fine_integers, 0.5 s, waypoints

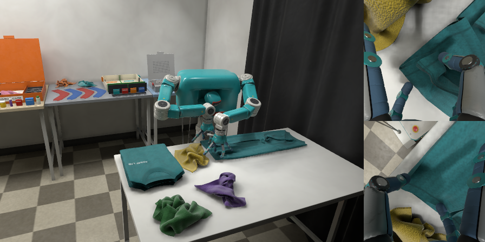R 327 -71 834, 0 0 -100, 98 21 0, 60, tips 0 -36 123, 92 0 112, 0 37 123, -96 0 109. L 494 -41 831, 0 0 -100, -98 -20 0, 60, tips 0 37 123, 92 0 112, 0 -37 123, -90 0 114. Base. Camera 1827 -519 1615, -91 17 -39, 17 98 3
32698,-7102,83372,-19740,-24428,32,5976,0,-3648,12317,9216,0,11208,0,3668,12311,-9605,0,10874,49358,-4110,83148,24262,-19890,20,6035,0,3673,12318,9221,0,11203,0,-3701,12295,-8989,0,11390,0,0,0

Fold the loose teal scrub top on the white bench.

32641,-7119,81253,-19743,-24424,19,5969,0,-3646,12322,9608,0,10817,0,3658,12318,-9650,0,10867,49428,-4178,80992,24267,-19891,21,6030,0,3731,12324,9550,0,10890,0,-3739,12277,-9386,0,11035,-13,0,0
